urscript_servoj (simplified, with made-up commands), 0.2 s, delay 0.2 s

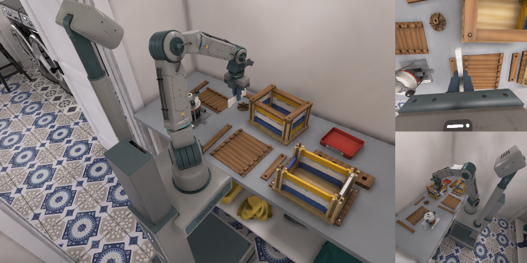R joints -59 18 -58 115 19 56 -7, 469 67 212, 0 1 -100, -4 -100 -1, 9. Torso joints 543. Base. Camera -327 -549 975, 47 55 -69, 67 -73 -13
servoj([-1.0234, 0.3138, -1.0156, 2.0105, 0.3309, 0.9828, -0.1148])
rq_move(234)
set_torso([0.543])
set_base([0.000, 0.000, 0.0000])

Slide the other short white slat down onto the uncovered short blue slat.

servoj([-0.8976, 0.1878, -1.1194, 2.1321, 0.2044, 0.9380, -0.3129])
rq_move(255)
set_base([0.000, 0.000, -0.0003])
